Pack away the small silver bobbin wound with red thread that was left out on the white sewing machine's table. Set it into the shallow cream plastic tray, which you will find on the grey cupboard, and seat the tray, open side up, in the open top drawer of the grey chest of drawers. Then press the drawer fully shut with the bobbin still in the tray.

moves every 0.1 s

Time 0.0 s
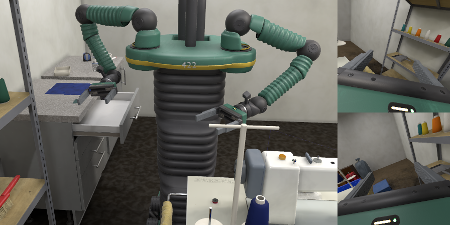C524 R421631566482507402403513519110e403555648 L533637527416507446445496584110e644583591

R500499500 L500499500
Le500506511
Le498514526
Le496518533
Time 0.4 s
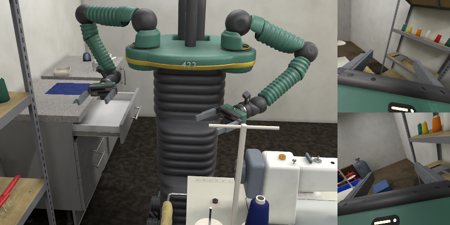C524 R421631565482507402403513519110e403555648 L533637527416507446445496584110e644586596

Le494518531
Le493517527
Le492515524
Le491514522
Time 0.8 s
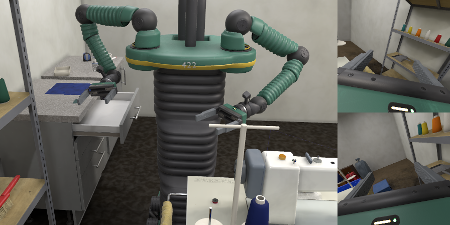C524 R421631566482507402403513519110e403555648 L533637527416507445445496583110e641593608

Le491512520
Le491512518
Le490512518
Le489512518
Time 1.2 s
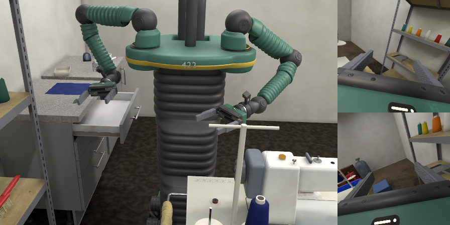C524 R421631566482507402403513519110e403555648 L533637527417507445445496583110e637599617

Le488512517
R501499500 Le487513517
Le485513518
L501500500500500500460e484513517
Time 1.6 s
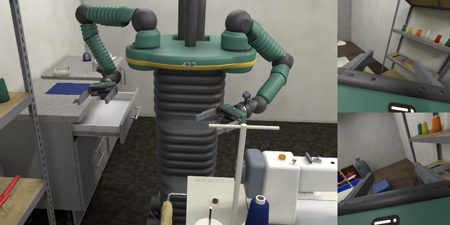C524 R421631566482507402403513519110e403555648 L533637527417507445445496583109e631604624

L502505497502498498460e490507509
L502511493505495496460
L503518488508491495471
L505525485511488493500
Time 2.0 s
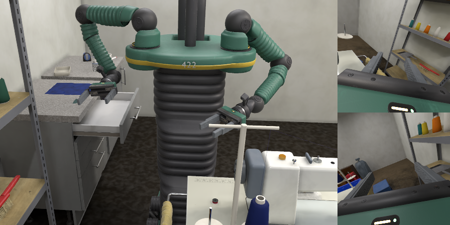C524 R421631566482507402403513519110e403555648 L534644523423516438437493577060e629606625

L505528484512487492500
L506527485512486492500
L506527485512486492500
L506528485512486491500
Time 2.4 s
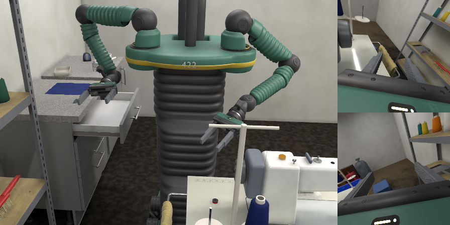C524 R421631566482507402403513519110e403555648 L536656516439536429422489562060e634603612

L507528485511486491500
L507527485511486492500
L507527485512487492500
L506527486512487491500
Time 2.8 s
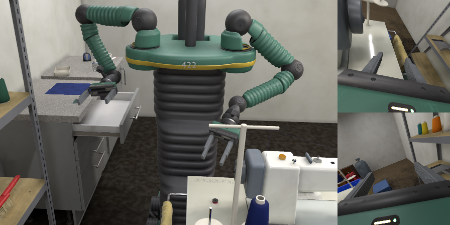C524 R421631566482507402403513519110e403555648 L539668510458554427410490543060e633605597

L506527487512486491500
L507527487512486492500
L507526487512486492500
L506524488511487492500
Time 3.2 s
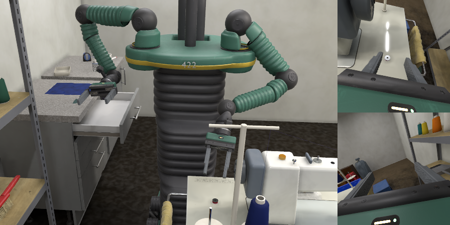C524 R421631565482507402403513519110e403555648 L541680504480570432403495523060e624612586

L505520491509489493500
L504514494506492495500e485507483
L503506497503496498500
hold
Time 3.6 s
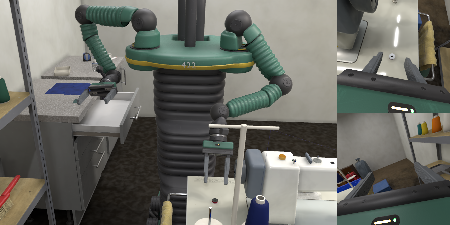C524 R421631565482507402403513519110e403555648 L542685501491577436401500514060e617616580

hold
L501499501500500500500
L500500500500500500486
L500504497e498498495
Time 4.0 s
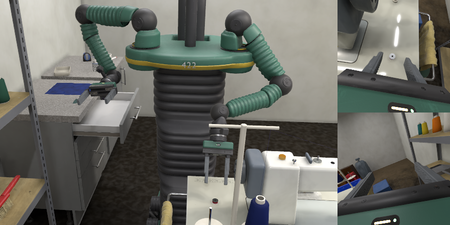C524 R421631565482507402403513519110e403555648 L542685501491577436401500514051e616616580

L500509493e498496489
L500516488e495497484
L500521484e492497481
L500520486e492495480
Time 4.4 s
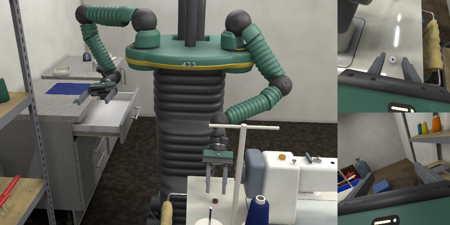C524 R421631565482507402403513519110e403555648 L542693496491577436401500514046e614615573

L500516491e494493481
L500512494e495495486
L500509497e496497490
L501504499
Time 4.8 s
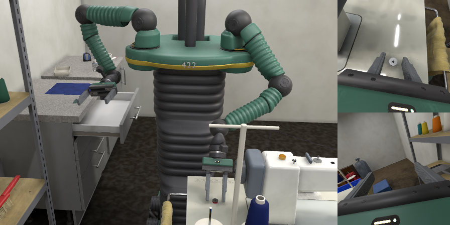C524 R421631565482507402403513519110e403555648 L541699493491576436401500514046e612613567

hold
hold
L501499500500500500460
L501499500500500500460
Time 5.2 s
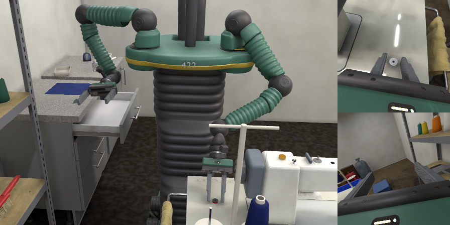C524 R421631565482507402403513519110e403555648 L542699493491577436401500514030e612613567

L501499501500500500462
hold
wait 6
L501498500
hold
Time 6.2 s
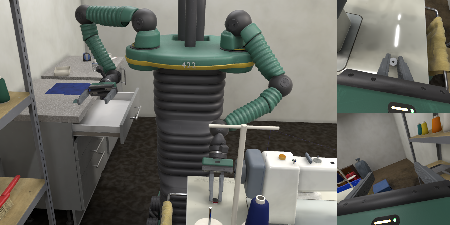C524 R421631565482507402403513519110e403555648 L542698493491577436401500514020e612613567

hold
hold
L501493501
L501485501
L501473500
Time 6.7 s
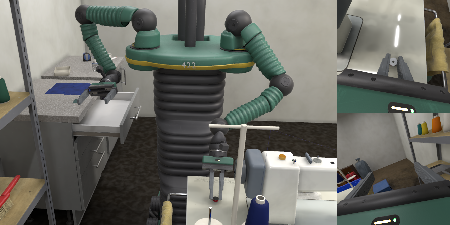C524 R421631565482507402403513519110e403555648 L542696493491577436401500514020e613611566

L501462500
L502454500
L503449501499500500500
L504447500
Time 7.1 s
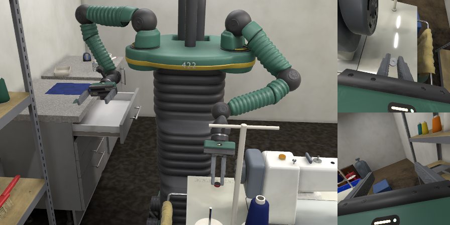C524 R421631565482507402403513519110e403555648 L542677493491576436401500514020e619605564

L505447500499501500500
L505447500498501500500
L505447501
L505447501498500500500e510482497
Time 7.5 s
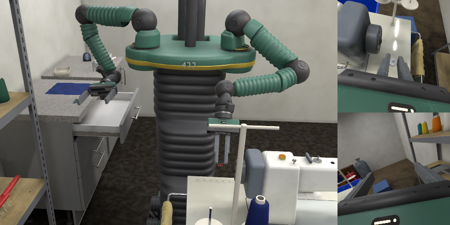C524 R421631565482507402403513519110e403556648 L544655494490575435401500515020e625595562

L505447500e509483497
L504451500499500500500
L504457500499500500500
L503468500
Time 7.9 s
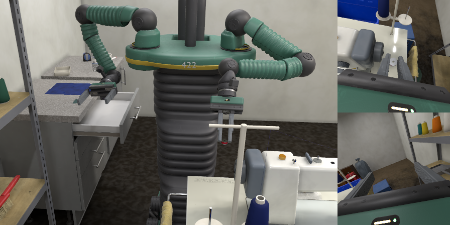C524 R421631565482507402403513519110e403556648 L546635494490574433401500515020e628588560

L502480500499501500500
L501490500
hold
hold
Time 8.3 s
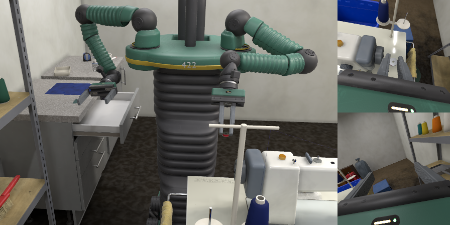C524 R421631565482507402403513519110e403555648 L546630494489573433401500516020e629586559

hold
B498499498
L501499501 B493498493
B485496485
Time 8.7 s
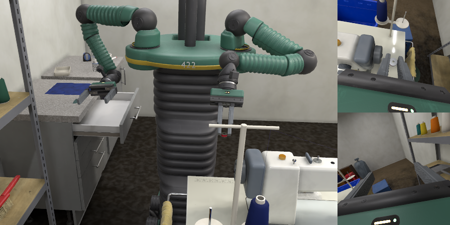C524 R420631568481507402403513520110e403555650 L544630495488574433402500518020e628586560

B477494476
B469491469
B461489462
B455488455
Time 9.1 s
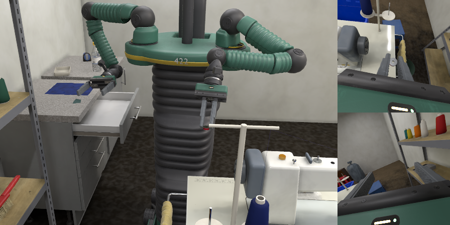C524 R412631595471507405406513530110e404555675 L528630509482574435404500528020e619586564

B449488449
B444487444
B440486439
B437485436
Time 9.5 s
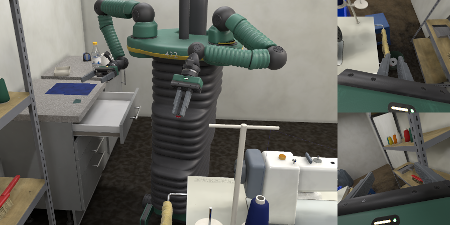C524 R406631641454507411412513546110e411555719 L504630536471574439410501544020e605586573

B434484434
L502498501500500501500 B432484432
B432484432
B433484433
